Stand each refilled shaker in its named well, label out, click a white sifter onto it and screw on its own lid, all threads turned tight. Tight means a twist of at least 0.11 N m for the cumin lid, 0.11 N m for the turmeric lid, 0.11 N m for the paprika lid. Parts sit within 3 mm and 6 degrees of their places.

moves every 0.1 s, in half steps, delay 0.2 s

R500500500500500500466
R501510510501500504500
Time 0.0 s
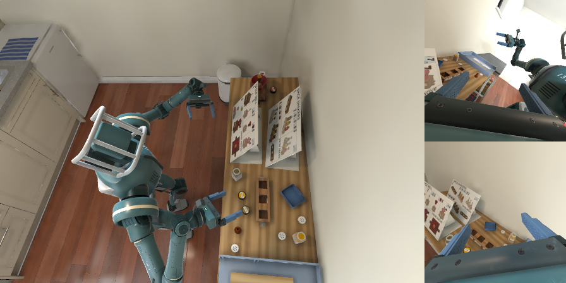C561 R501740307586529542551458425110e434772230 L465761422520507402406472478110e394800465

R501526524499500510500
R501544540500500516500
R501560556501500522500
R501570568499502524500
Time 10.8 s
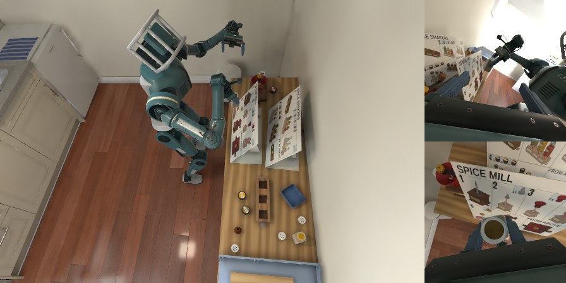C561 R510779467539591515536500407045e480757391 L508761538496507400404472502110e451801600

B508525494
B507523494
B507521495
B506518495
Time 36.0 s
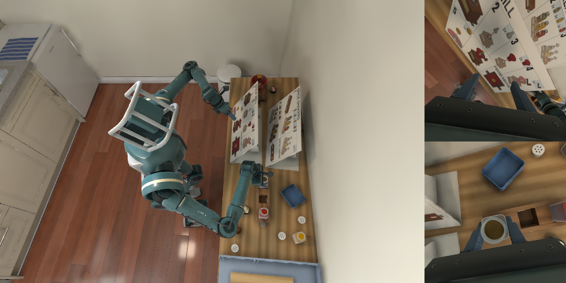C561 R544829358542591496492500400045e492778291 L500780436543590501556474421070e447754501

R498524500
R498516502
hold
hold
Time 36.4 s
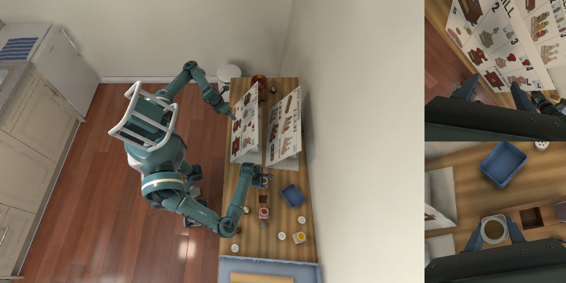C561 R544834358542591496492500400045e491780291 L500780436543590501556474421070e447754501

R500500500
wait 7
R500500500500500500518
hold
hold
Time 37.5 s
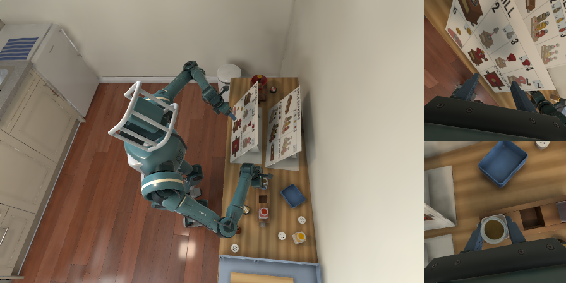C561 R544835358542591496492500400050e491780291 L500780436543590501556474421070e447754501

hold
R500494500
R494476501
R490452502
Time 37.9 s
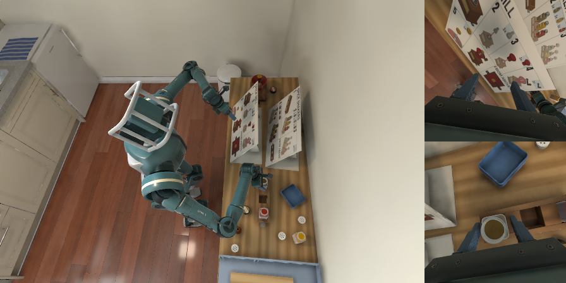C561 R544834358542591496492500400063e491780291 L500780436543590501556474421070e447754501

R486434500
R487426494500498500513
R501426471500494500500
R519436444500490500500
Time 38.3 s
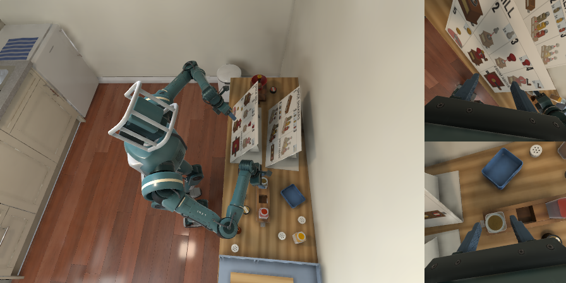C561 R541821358542590497493500400068e492775289 L500780436543590501556474421070e447754501

R538460423500490500500
R550484410500490500500
R555498404500490500500
R554498402500488498500
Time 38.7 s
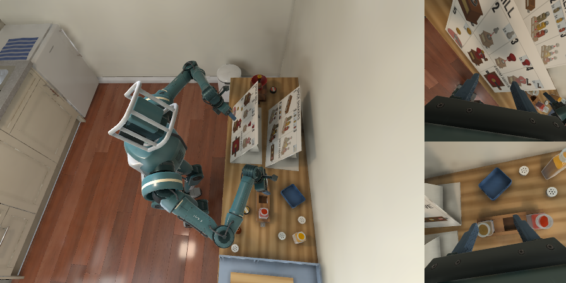C561 R547812345543590500499500400076e489770281 L500780436543590501556474421070e447754501

R550498400500488498500
R546496401500490498500
R546496401500490498500
R548496401500490498500
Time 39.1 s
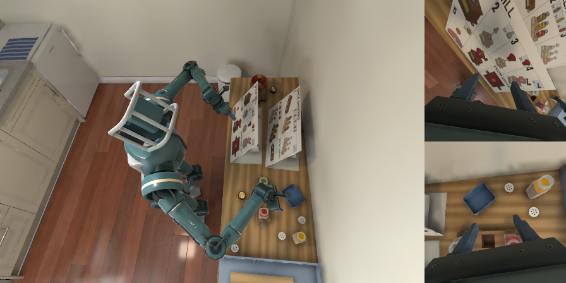C561 R559811323544590504508500400076e481767270 L500780436543590501556474421070e447754501

R546498401500490498500
R546502401500490498500
R547516409500490498500
R544530424500490498500
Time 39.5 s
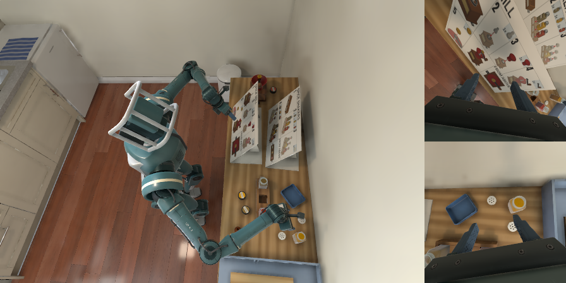C561 R570811299545589508516500401076e477765266 L500780436543590501556474421070e447754501

R531538456500492500500
R519538483500494500500
R508522497
hold
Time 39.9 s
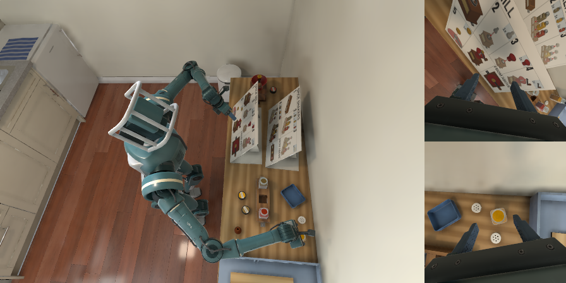C561 R578818288544589511522501402076e479767269 L500780436543590501556474421070e447754501

R500500500
hold
R502504502
R508516499
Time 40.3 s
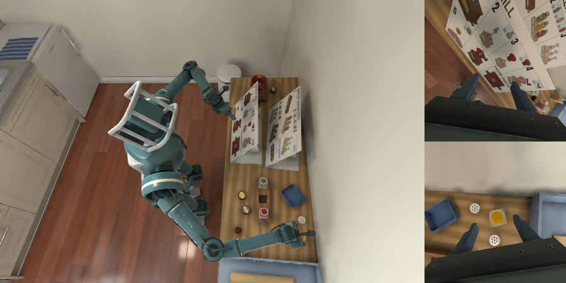C561 R578819288545589511522501403076e479768269 L500780436543590501556474421070e447754501

R513528496498500498500
R516540497
R514546502
R511548502
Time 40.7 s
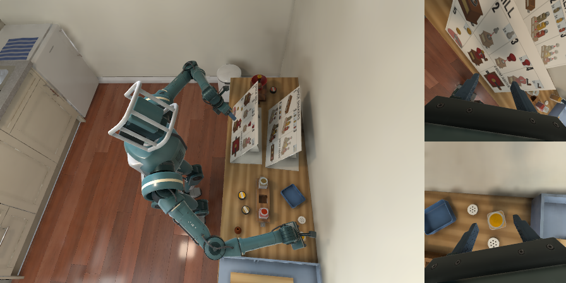C561 R580824287545589510522500403076e481769270 L500780436543590501556474421070e447754501

R511544502
R511540502
R509530503
R504516501
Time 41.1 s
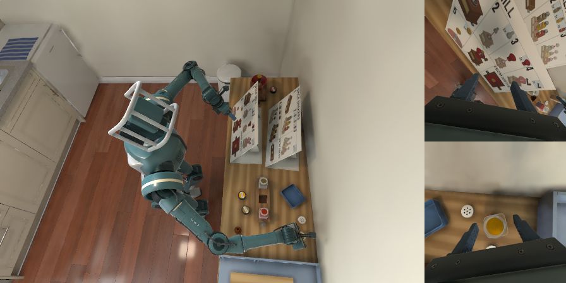C561 R583835288545589510522500403076e484774276 L500780436543590501556474421070e447754501

hold
hold
R498502498500498500500
R495504497502498500460
R498502498502498500460
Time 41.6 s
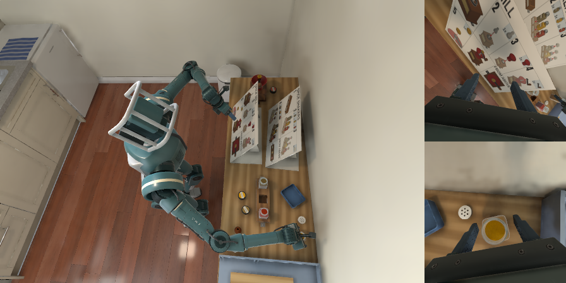C561 R583837288545589510522499403076e485775277 L500780436543590501556474421070e447754501

R500500500500498500460
R500498502500500500460
R500500500500500500460
R500500500500500500460
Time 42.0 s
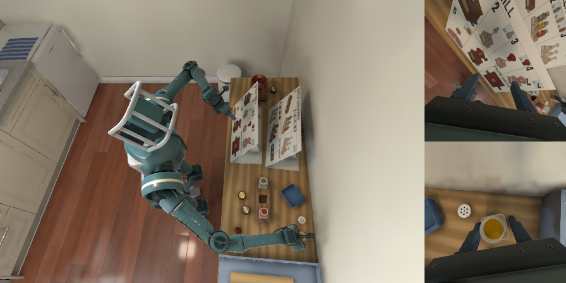C561 R583837288545589511524500403054e484775277 L500780436543590501556474421070e447754501

R500496500500500500490
R500478500500500500490
R499456504500502500490e495474485
R486444527500504500500
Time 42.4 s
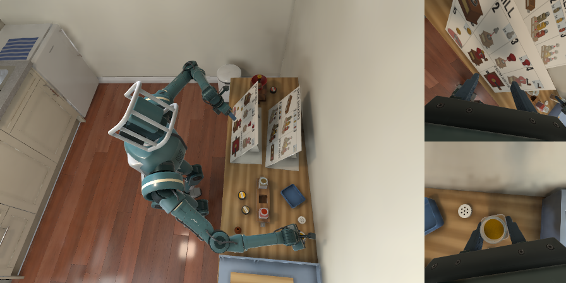C561 R582837288545589511524500403045e484774276 L500781436543590501556474421070e447754501

R471442556500508500500
R462448575500510500500
R457454584500510500500
R456458587500510500500
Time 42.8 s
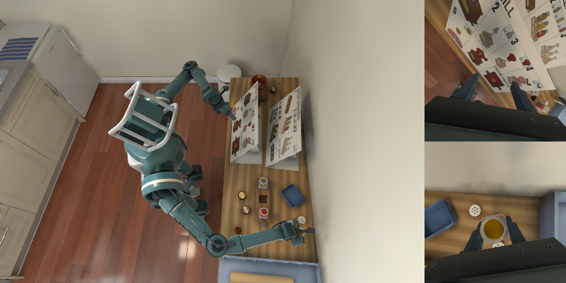C561 R579825296546589509519500402045e481769271 L500780436543590501556474421070e447754501

R454460589500510500500
R452464589500510502500
R450466588502510500500
R441470581502510500500
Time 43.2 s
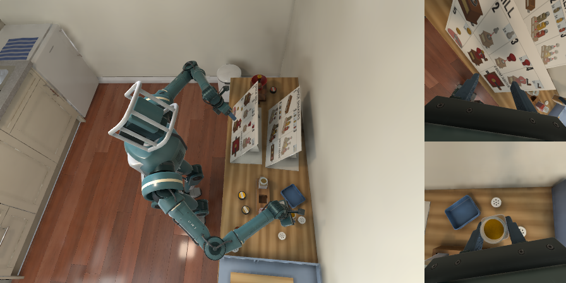C561 R569816315546589505512500401045e481767270 L500780436543590501556474421070e447754501

R430476577500510500500
R420488564500510500500
R411502548500510500500
R401516527500510502500
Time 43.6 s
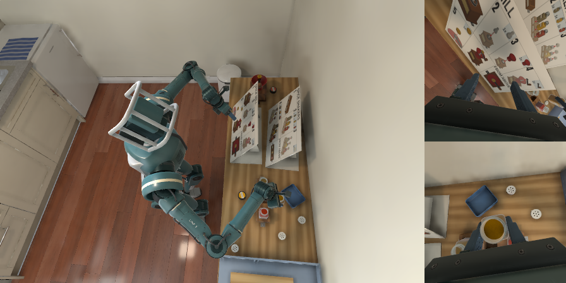C561 R555810332547588502504500400045e483767272 L500780436543590501556474421070e447754501

R403526512500510502500
R412540509500510502500e481510485
R435548509500508502500
R467550508500506500500
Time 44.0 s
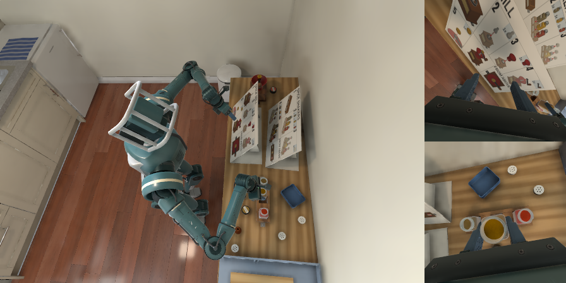C561 R534814337547588498496500400045e479769269 L500780436543590501556474421070e447754501

R493544505500504500500
R501526504
R500506502
hold
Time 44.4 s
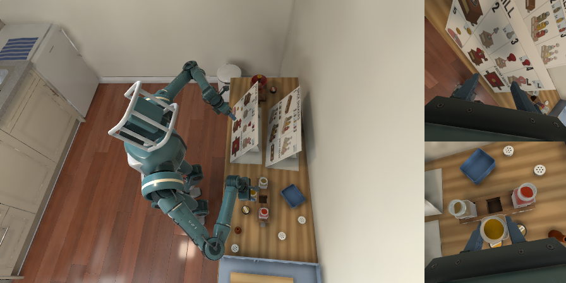C561 R528824338546589496492500400045e478773269 L500781436543590501556474421070e447754501

hold
R522498498
R546498496
R560498494
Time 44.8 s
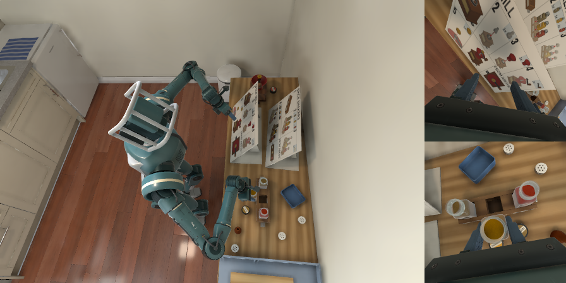C561 R530824338546589496492500400045e479773270 L500780436543590501556474421070e447754501

R564498493500502500500
R548508496
R526520498
R508522499
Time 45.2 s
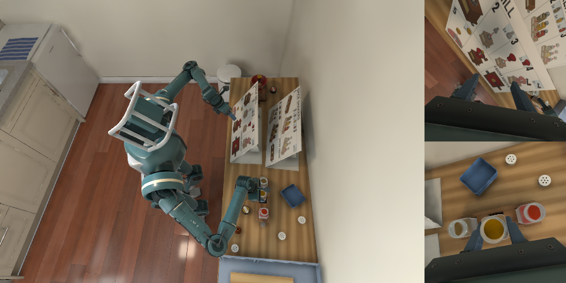C561 R542825337545589496491500400045e482774273 L500780436543590501556474421070e447754501

R500518500
R498520500
R500526500
R500528500
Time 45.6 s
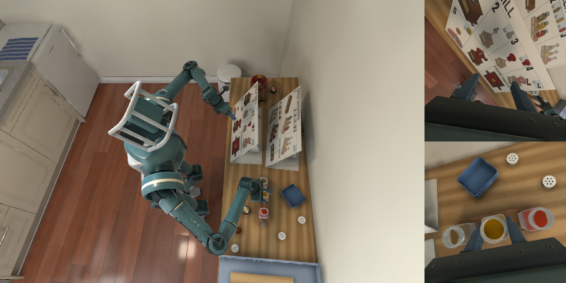C561 R543830337546589496491500400045e482775274 L500780436543590501556474421070e447754501

R500524500
R500512500
hold
hold
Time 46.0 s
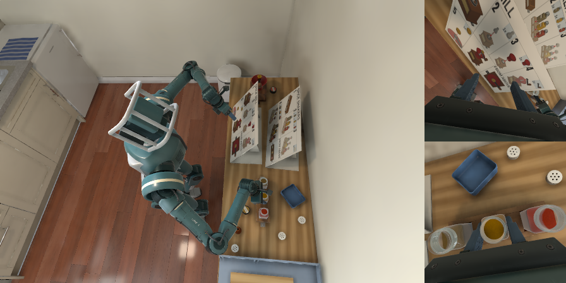C561 R543835337545589496491500400045e481777275 L500780436543590501556474421070e447754501

R500502500500500500518
hold
hold
hold
hold
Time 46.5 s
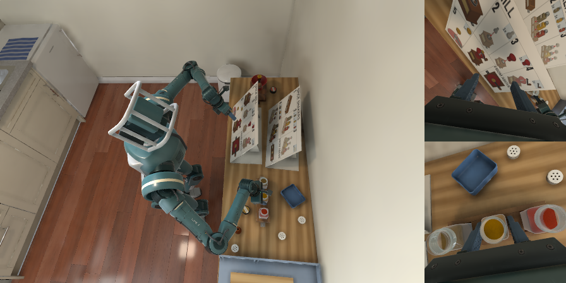C561 R543835337546589496491500400061e481777275 L500780436543590501556474421070e447754501

hold
R496488501e504488497
R492468501
R488448500
R486436500
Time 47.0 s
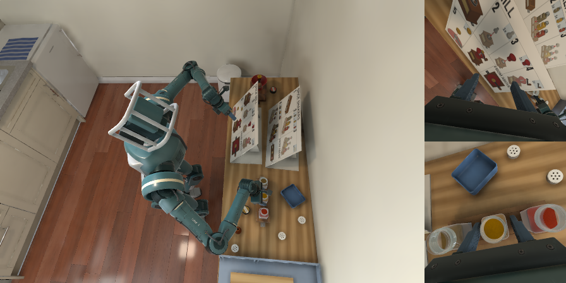C561 R542833337546589496491500400063e482775274 L500781436543590501556474421070e447754501

R498432498500502500500
R519436493500506498500
R550456485500510498500
R580492480500510498500
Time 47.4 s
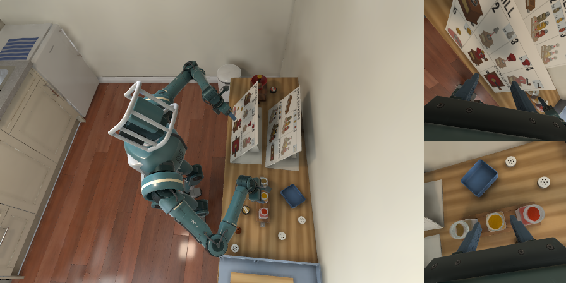C561 R541820337546589496490500400063e482771273 L500780436543590501556474421070e447754501

R590522471500510498500
R591532460499510496500
R582536448499510496500
R575538439499510496500
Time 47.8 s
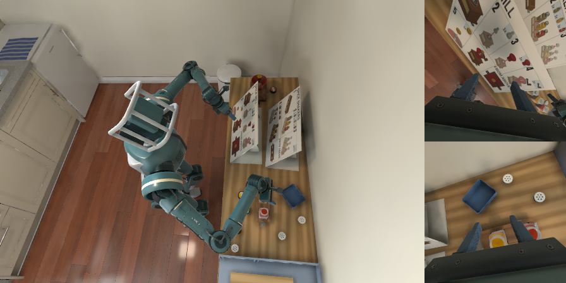C561 R558819332547588492482500402063e486772278 L500781436543590501556474421070e447754501

R574536435499510496500
R579532438497510496500
R578536446497510496500
R572546457499508494500
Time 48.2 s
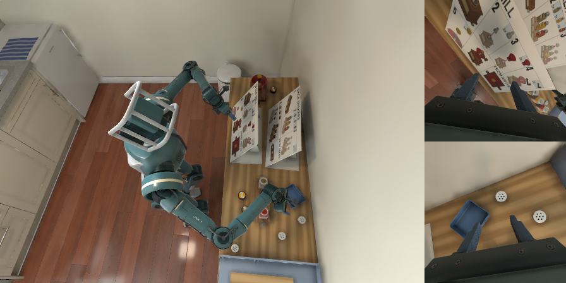C561 R573826321547587488476500403063e488773281 L500780436543590501556474421070e447754501

R554548471499506494500
R532544484499506496500
R515532493
hold
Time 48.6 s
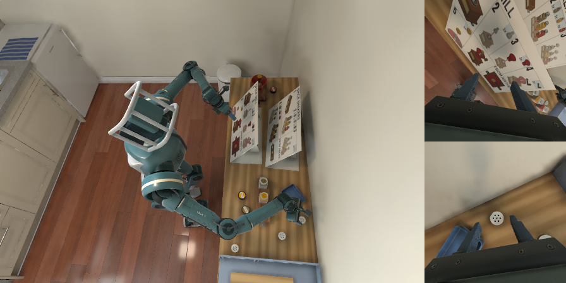C561 R587836311548586485469500405063e493776290 L500780436543590501556474421070e447754501

hold
R500500500
hold
R502508500
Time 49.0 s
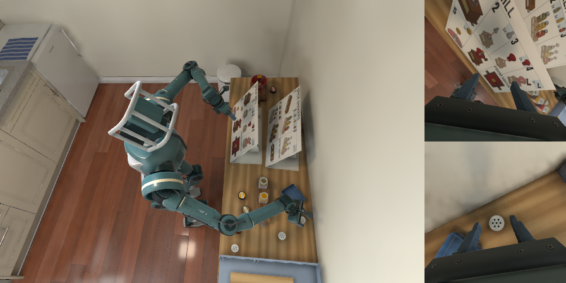C561 R589840310549586484468500405063e493778293 L500780436543590501556474421070e447754501

R504520499
R506530499
R506532499498500500500
R506522497
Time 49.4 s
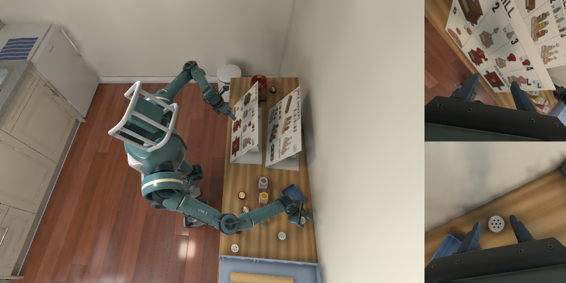C561 R590844310549586484468500405063e494779296 L500780436543590501556474421070e447754501

R502510500
hold
hold
R500500500500502500460
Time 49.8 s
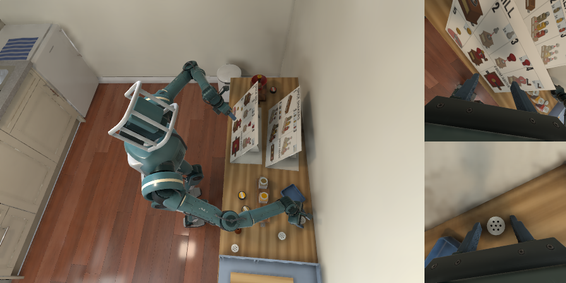C561 R590847310549586483468500405063e494780298 L500780436543590501556474421070e447754501

R500500500500502500460
R500500500500500500460
R500500500500498500460
R500500500500500500460
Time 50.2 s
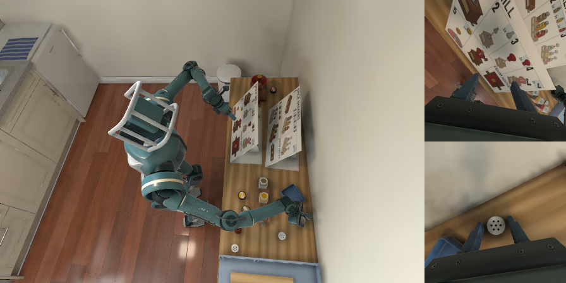C561 R590847310548586483467499406043e494780298 L500780436543590501556474421070e447754501

R500500500500500500490
R500500500500500500490
R500500500500500500490
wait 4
R500478500
R496456503500498500500
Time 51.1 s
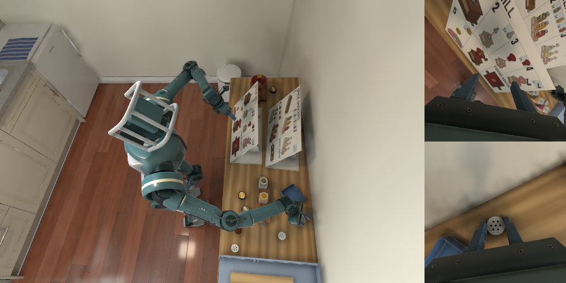C561 R590847310548586483467499405038e494780298 L500780436543590501556474421070e447754501

R473446521500492500500
R448448541502484500500e477478435
R432452554500482502500
R427454561500482502500
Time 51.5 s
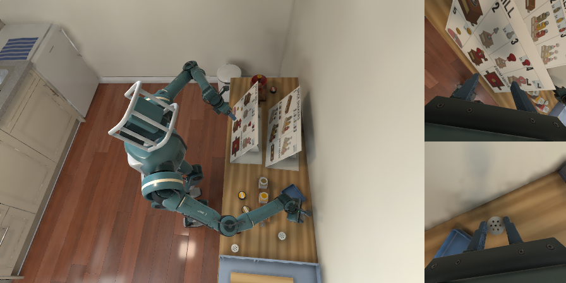C561 R585836315550585486474500404038e491776288 L500781436543590501556474421070e447754501

R430452565500482502500
R434450566500480502500
R439446569500480502500
R441444569500482502500
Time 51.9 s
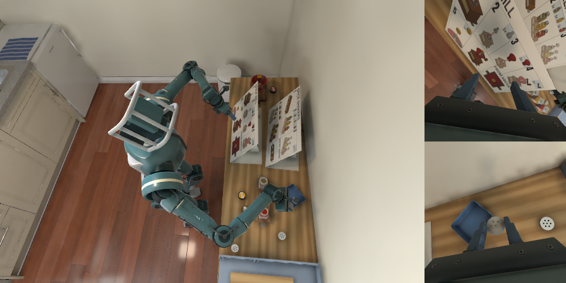C561 R570825328552585493487500401038e488773280 L500780436543590501556474421070e447754501

R437446570500482502500
R432454568502482500500
R426466565502480500500
R419480558500480502500
